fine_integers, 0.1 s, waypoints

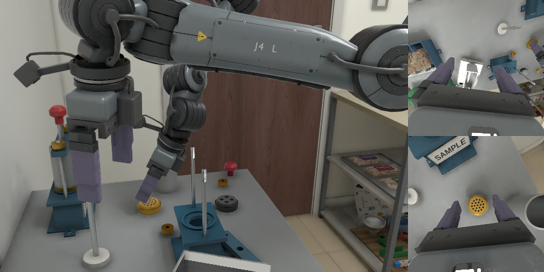R 551 -221 60, 45 -15 -88, -31 -95 0, 73. L 618 120 268, 4 -9 -99, -40 -91 7, 94. Camera 588 614 496, -19 -92 -35, -98 21 -1
55081,-22077,5953,29380,-4609,7334,7308,61776,12008,26788,29929,-6186,866,9400

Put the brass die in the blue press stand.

55095,-22096,5242,29409,-4517,7368,7308,61747,12000,26764,29929,-6187,866,9400
